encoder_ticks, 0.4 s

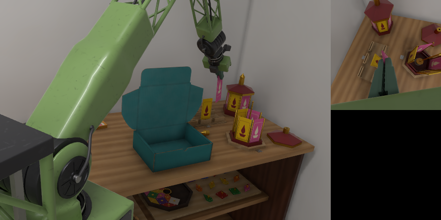R joints -2 46 94 103 -5 -102, 1072 16 264, 63 -6 -77, -4 -100 5, 2. Torso joints 766. Base. Camera -297 -432 681, 82 43 -39, 50 -86 9
2024,2571,3116,3219,1992,893,2,766,0,0,2048

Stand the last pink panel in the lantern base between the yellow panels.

2101,2600,3145,3065,2162,840,0,766,0,0,2048
